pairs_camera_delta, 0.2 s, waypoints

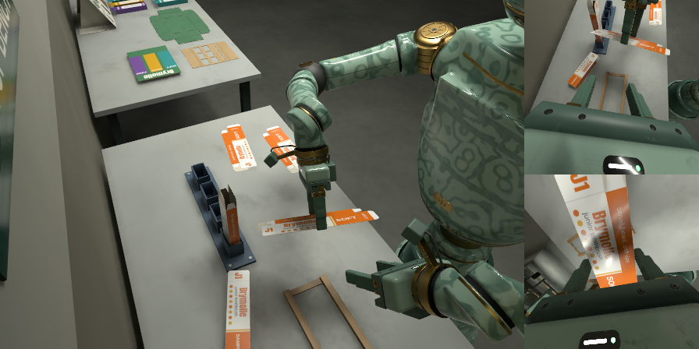R 118 89 827, 12 95 27, -6 -27 96, 77. L 176 162 639, -42 7 90, 89 -13 43, 55. Base. Camera 847, -2 -73 -68

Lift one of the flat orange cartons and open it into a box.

R: position x=+0 y=+16 z=-27 rotation rx=-9.8 ry=-9.5 rz=-3.3 grip=-3 | L: position x=+1 y=-1 z=+0 rotation rx=-0.1 ry=+0.0 rz=-0.5 | base forward=+0 left=+0 turn_left=+0.0
